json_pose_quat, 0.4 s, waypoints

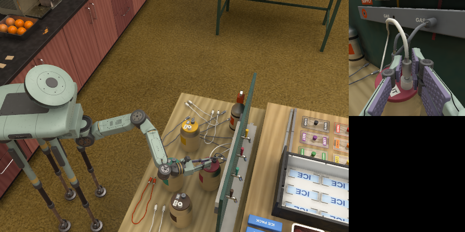R 931 -262 265, 95 29 -15, 29 -96 0, 16. Base. Camera 772 -1304 1822, 0 67 -75, 100 -4 -4
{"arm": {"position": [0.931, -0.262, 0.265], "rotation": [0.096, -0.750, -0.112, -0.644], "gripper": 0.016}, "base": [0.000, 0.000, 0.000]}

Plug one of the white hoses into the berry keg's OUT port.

{"arm": {"position": [0.931, -0.262, 0.280], "rotation": [0.096, -0.752, -0.112, -0.643], "gripper": 0.000}}
